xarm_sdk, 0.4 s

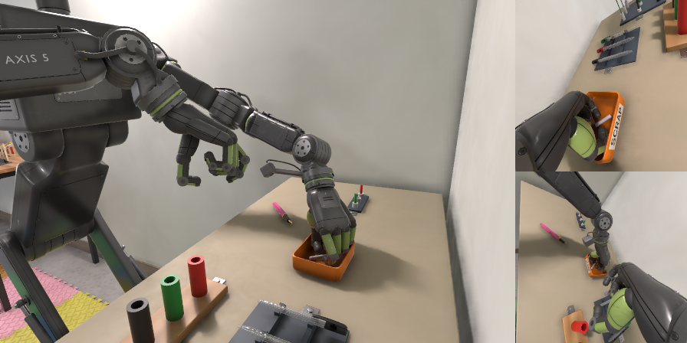R 500 -75 936, 1 -4 -100, 71 70 -2, 25, tips 17 19 106, 16 75 107, 7 44 74, -10 40 66, -21 39 60. L 644 61 759, 0 0 -100, -63 77 0, 8, tips 17 -31 106, 18 -65 107, 7 -44 73, -10 -40 67, -21 -39 59. Base. Camera 786 -435 1087, -47 84 -27, 88 48 -4
right.set_servo_cartesian([499.9, -75.1, 936.4, -179.0, 1.9, 134.7])
right.set_gripper_position(221)
right.move_thumb(16.6, 19.3, 106.1)
right.move_index(16.4, 74.6, 107.5)
right.move_middle(6.5, 44.0, 73.8)
right.move_ring(-9.7, 40.3, 66.1)
right.move_little(-21.4, 39.4, 59.6)
left.set_servo_cartesian([643.7, 61.0, 759.3, -179.9, -0.1, -140.7])
left.set_gripper_position(74)
left.move_thumb(17.4, -30.9, 106.0)
left.move_index(17.6, -65.0, 107.0)
left.move_middle(6.6, -43.6, 72.8)
left.move_ring(-9.7, -39.9, 66.6)
left.move_little(-21.3, -39.2, 58.9)
base.move(0.0, 0.0, 0.0)

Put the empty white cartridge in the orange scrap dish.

right.set_servo_cartesian([500.2, -75.3, 936.2, -179.0, 2.0, 134.7])
right.move_thumb(16.7, 19.0, 106.0)
right.move_index(16.5, 74.6, 107.4)
right.move_middle(6.6, 44.2, 73.1)
right.move_ring(-9.7, 40.3, 65.7)
right.move_little(-21.0, 39.5, 59.4)
left.set_servo_cartesian([643.8, 60.2, 767.6, -180.0, -0.3, -140.8])
left.set_gripper_position(0)
left.move_thumb(17.5, -33.8, 105.5)
left.move_index(18.5, -59.3, 106.2)
left.move_middle(6.6, -43.1, 70.8)
left.move_ring(-9.6, -40.0, 63.6)
left.move_little(-20.8, -39.1, 55.6)
